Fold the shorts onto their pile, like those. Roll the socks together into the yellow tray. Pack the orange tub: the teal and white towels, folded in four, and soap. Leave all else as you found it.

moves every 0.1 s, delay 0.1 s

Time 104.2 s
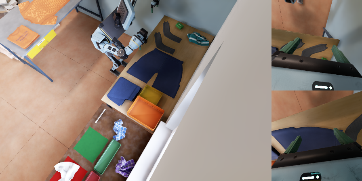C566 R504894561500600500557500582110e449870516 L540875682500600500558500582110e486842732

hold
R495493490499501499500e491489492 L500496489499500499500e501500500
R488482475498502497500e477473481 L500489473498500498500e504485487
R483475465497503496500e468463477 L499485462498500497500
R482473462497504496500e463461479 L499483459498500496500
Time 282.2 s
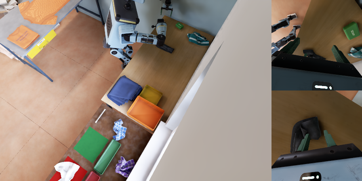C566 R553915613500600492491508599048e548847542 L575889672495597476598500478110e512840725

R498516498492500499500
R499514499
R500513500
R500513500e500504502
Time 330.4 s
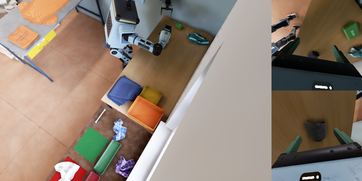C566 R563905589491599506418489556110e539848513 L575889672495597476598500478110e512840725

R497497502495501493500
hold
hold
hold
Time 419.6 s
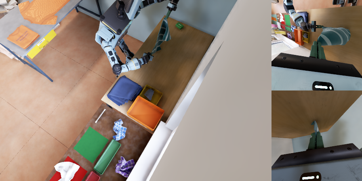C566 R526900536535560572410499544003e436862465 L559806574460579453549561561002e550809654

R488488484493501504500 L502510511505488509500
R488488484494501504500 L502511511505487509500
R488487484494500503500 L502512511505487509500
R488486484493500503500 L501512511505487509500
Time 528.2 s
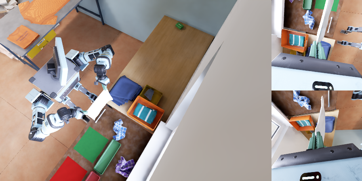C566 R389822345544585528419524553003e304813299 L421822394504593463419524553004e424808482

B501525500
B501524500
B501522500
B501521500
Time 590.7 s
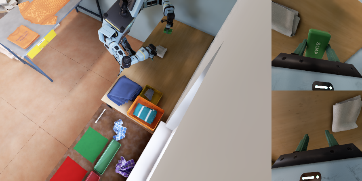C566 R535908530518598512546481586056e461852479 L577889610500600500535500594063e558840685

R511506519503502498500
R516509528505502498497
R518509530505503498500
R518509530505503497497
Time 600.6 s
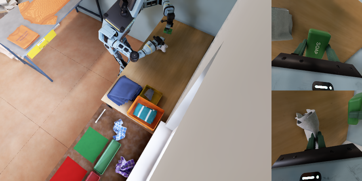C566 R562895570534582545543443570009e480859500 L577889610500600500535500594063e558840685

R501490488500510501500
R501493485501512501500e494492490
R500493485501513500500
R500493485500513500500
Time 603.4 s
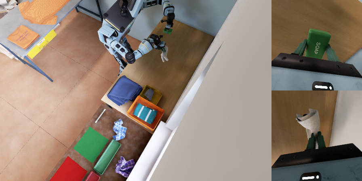C566 R561873525554582484580443479009e471843486 L577889610500600500535500594063e558840685

hold
hold
hold
R500500500501500500500
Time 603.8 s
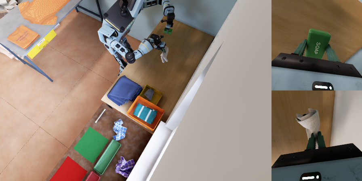C566 R561872523553583481578444474009e472843486 L577889610500600500535500594063e558840685

hold
R500500500
hold
hold
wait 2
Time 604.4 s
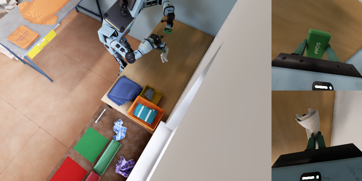C566 R561872523553583482578444474009e472843486 L577889610500600500535500594063e558840685

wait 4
B500498499
B501496499
B502493498
B503490497
B504487496
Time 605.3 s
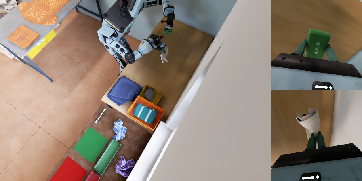C566 R560872521553583482578444473009e471843485 L576889608500600500535500594063e558840683

B505484495
B506481494
B506479494
B506477493
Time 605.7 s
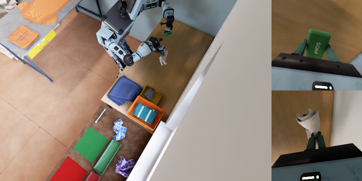C566 R557872512553583481578444472009e467843477 L574889599500600500537500593063e557840674

B507474492
B508472491
B509470491
B509469490
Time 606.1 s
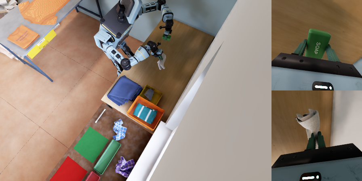C566 R551872498552583479577444470009e460843465 L571889584500600500539500592063e556840660

B509467490
B510466489
B510464489
B510463489
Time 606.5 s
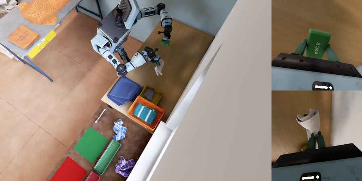C566 R543872480552583478576444468009e451843450 L566889566500600500542500591063e553840641

B511462489
B511462488
B511462488
B511461488
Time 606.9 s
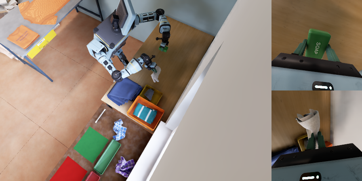C566 R533872459551583476575444465009e441843433 L559889544500600500545500589063e549840621

B511461488
B511461488
B511461488
B510462488
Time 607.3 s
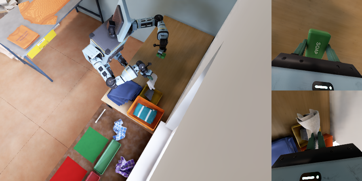C566 R523872439550583474574444462009e429843416 L551889522500600500548500588063e544840599

B510463489
B510465489
B510466489
B510467490
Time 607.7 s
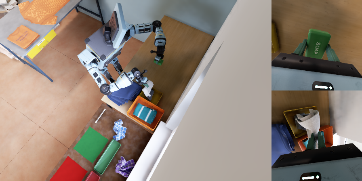C566 R512872419549583473572444460009e417843400 L543889502500600500551500586063e539840579

B509468491
B508471491
B508473491
B507475492
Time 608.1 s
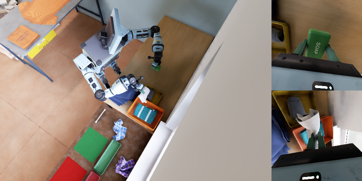C566 R502872403548583471571444458009e407843386 L536889485500600500554500584063e534840562

B506477493
B506479494
B506482494
B505484495
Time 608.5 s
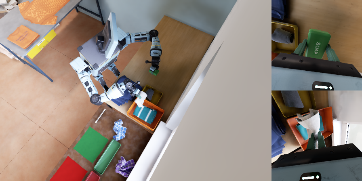C566 R494872391548583470570444456009e399843377 L530889472500600500556500583063e530840549

B504487496
B503490497
B502493498
B501496499
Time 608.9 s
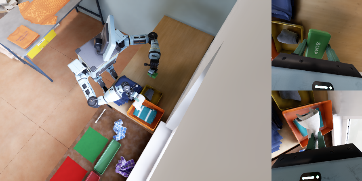C566 R490872384547583469570444455009e394843371 L527889465500600500557500582063e527840542

hold
hold
hold
hold
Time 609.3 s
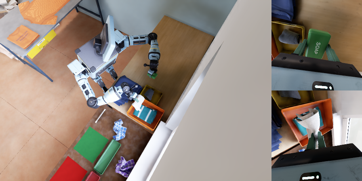C566 R489872384547583469569444455009e393843370 L526889464500600500557500582063e527840541

hold
hold
hold
hold
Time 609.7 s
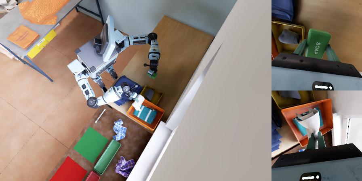C566 R489872384547583469569444455009e393843370 L526889464500600500557500582063e527840541

hold
hold
hold
hold
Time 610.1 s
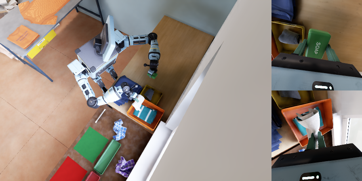C566 R489872384547583469569444455009e393843370 L526889464500600500557500582063e527840541

hold
hold
hold
hold
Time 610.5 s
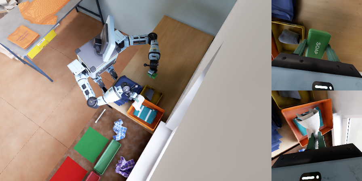C566 R489872384547583469569444455009e393843370 L526889464500600500557500582063e527840541

hold
R510501492499500498500
R520502483498500497500
R524503480498500496500
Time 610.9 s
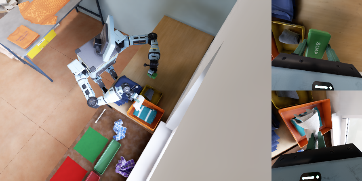C566 R492872381548582468569442456009e394843370 L526889464500600500557500582063e527840541

R523502481498499496500
R523501481498499496500e508499505
R523501481498500495500
R523501481498500495500
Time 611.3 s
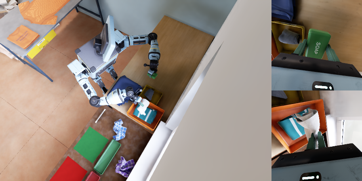C566 R502873372552578467566438458009e398844373 L526889464500600500557500582063e527840541

R523502482498499496500
R522504484497500496500
R521507486497500496500
R521509487498500496500
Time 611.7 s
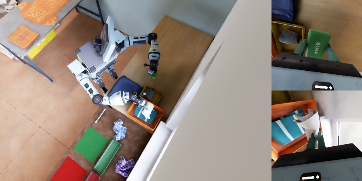C566 R512875365556575465563433461009e404845377 L526889464500600500557500582063e527841541

R521509487498500496500
R521509488498500496500e515500514
R521509488498500496500
R517512490
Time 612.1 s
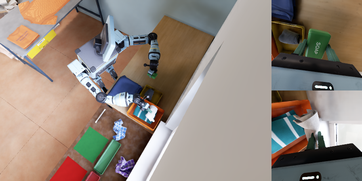C566 R521879359560571463560429463009e410846383 L526889464500600500557500582063e527840541

R513518493
R512518493
R511519494
R507520496
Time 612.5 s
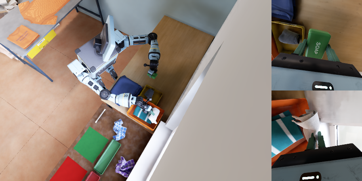C566 R527887355561570463559429463009e417848391 L526889464500600500557500582063e527840541

R503521498
R501521499
R500520499
R500512500
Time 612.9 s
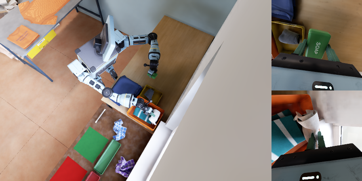C566 R528897354561570463559429463009e421851397 L526889464500600500557500582063e527840541

hold
hold
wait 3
R501500500499500499500
hold
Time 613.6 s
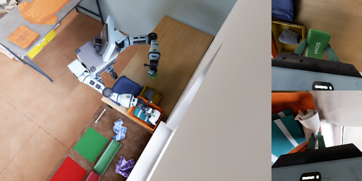C566 R528898354561570463559429463009e421853398 L526889464500600500557500582063e527840541

R500500500
R500499500500500500500
hold
hold
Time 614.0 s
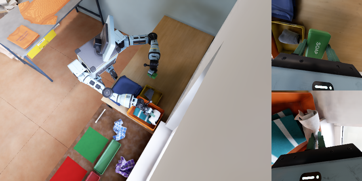C566 R528898354561570462559428463009e421853398 L526889464500600500557500582063e527840541

hold
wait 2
R497499501
R493499504
R490499505
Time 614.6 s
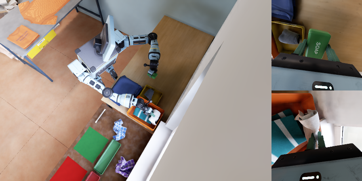C566 R528898355561570462559428463009e420853396 L526889464500600500557500582063e527840541

R490499505
R490499506e486501483
R490500507
R490500506
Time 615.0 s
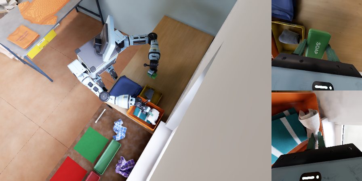C566 R524898357561570462559428463009e413855388 L526889464500600500557500582063e527840541

R490501506
R490503506
R490504506
R490505506
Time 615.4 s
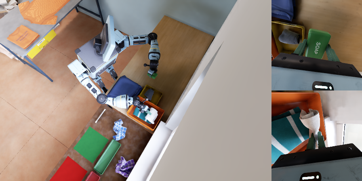C566 R519898360561569462559428463009e408857383 L526889464500600500557500582063e527840541

R491504505500500501500
R495502504
hold
hold
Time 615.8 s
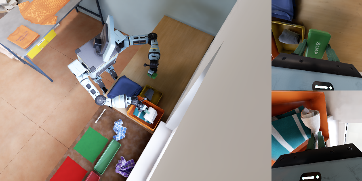C566 R515900362560570462560429463009e405858381 L526889464500600500557500582063e527840541

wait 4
R499501500
R497502501
R496503502500500500500
R496503503
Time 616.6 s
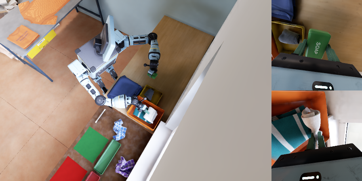C566 R515900362560570462560429463009e404859381 L526889464500600500557500582063e527840541

R496504503
R496504502501500500500
R496504502e498499497
R496503502500500501500
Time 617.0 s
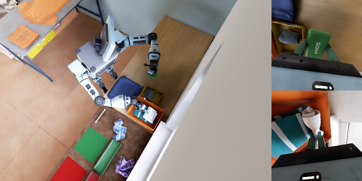C566 R513902364560571463560429463009e403860380 L526889464500600500557500582063e527840541

R496503502
R497503503
R497505502501500500500
R497505502501500501500
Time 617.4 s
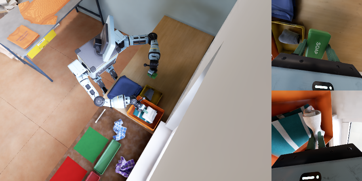C566 R512904365559571463561430463009e402860379 L526889464500600500557500582063e527840541

R497504502
R497504502500500501500
R497505501
R497505501501500501500
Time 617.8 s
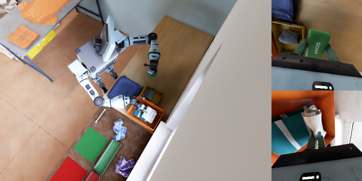C566 R510906366558573464562431462009e401861379 L526889464500600500557500582063e527840541

R497505502
R497504502
R497504502501500501500
R497505502
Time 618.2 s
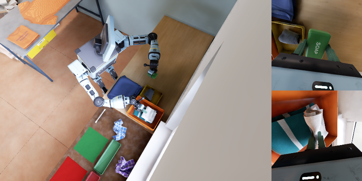C566 R509908366558573464563432461009e400862378 L526889464500600500557500582063e527840541

R498506501501500501500
R498506501
R498504501500500501500
R497505501500500501500
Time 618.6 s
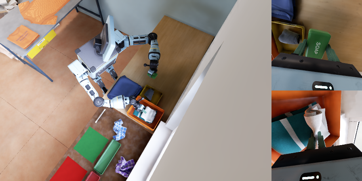C566 R508910367557575465564434461009e400863379 L526889464500600500557500582063e527840541

R498505502501500501500
R498505502501500501500
R498505501501500502500
R497506501
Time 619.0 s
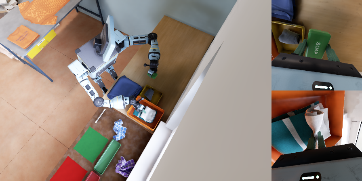C566 R507912368556576466564435460009e399864379 L526889464500600500557500582063e527840541

R498506502501500501500
R498506501501500501500
R499506501
R499506501501500502500e501498500
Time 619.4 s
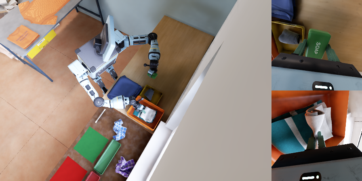C566 R506915368554577467566436460009e399865379 L526889464500600500557500582063e527840541

R499505501e502498500
R499505501e501500501
R498506501501500501500
R498506500501500502500
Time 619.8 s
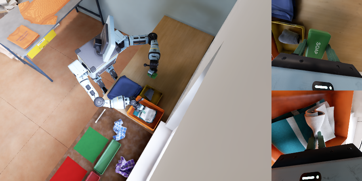C566 R506917368553578467567438459009e400865379 L526889464500600500557500582063e527840541

R499506500
hold
hold
hold
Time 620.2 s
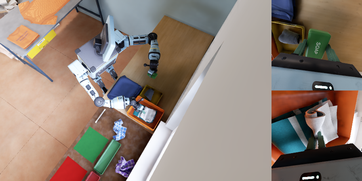C566 R505920369552579468568439459009e400866380 L526889464500600500557500582063e527840541

hold
R499500501501500500515
R497500502501501501517
R497500502
R498498501500500500509
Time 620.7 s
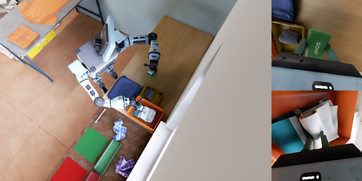C566 R505920369551580468568440458026e400866380 L526889464500600500557500582063e527840541

R497497501
R496496502
R495496503501500501500
R494496504
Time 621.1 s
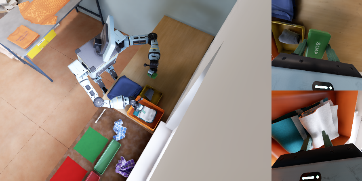C566 R503918370551580468568440458035e398865379 L526889464500600500557500582063e527840541

R494495505501500502500
R493495505501500502503
R492492505502500502500
R491490505502500504500
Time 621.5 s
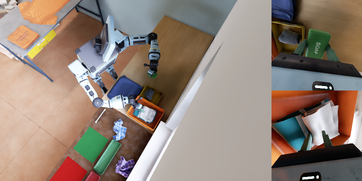C566 R501916372549581469569442457038e397865377 L526889464500600500557500582063e527840541

R491488506502500504500
R491488506502500504497
R493483504502500502500e498488494
R495478502501500501497
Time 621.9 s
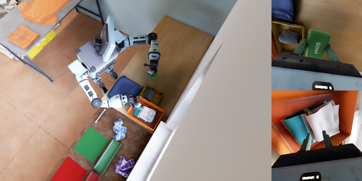C566 R496911374545585472572447455036e395862375 L526889464500600500557500582063e527840541

R496476502
R497478503
R498487501
R499496500
